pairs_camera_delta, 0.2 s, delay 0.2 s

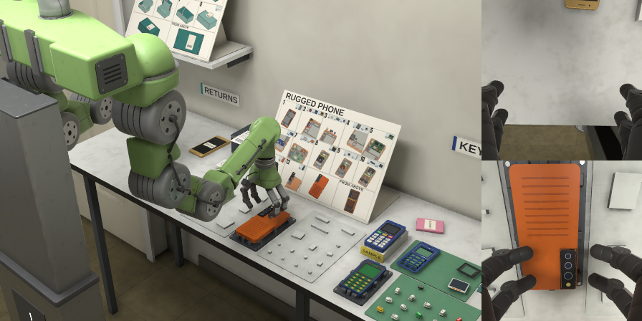R 69 140 1796, 2 87 50, -75 -32 58, 60, tips 19 -38 138, 18 38 139, -18 38 139, -18 -38 139. L -286 -120 2036, 3 86 50, 75 31 -59, 126, tips 18 74 147, 18 -74 147, -18 -74 147, -18 74 147. Base. Camera 1077, -3 -86 -50

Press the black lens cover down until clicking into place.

R: position x=-13 y=-2 z=-38 rotation rx=-1.6 ry=-0.4 rz=+0.9 grip=+1 thumb thumb_x=+0 thumb_y=-1 thumb_z=+2 index index_x=+0 index_y=+1 index_z=+1 middle middle_x=+0 middle_y=+1 middle_z=+1 ring ring_x=+0 ring_y=-1 ring_z=+1 | L: position x=+0 y=+0 z=+0 rotation rx=+0.1 ry=+0.0 rz=+0.0 | base forward=+0 left=+0 turn_left=+0.0
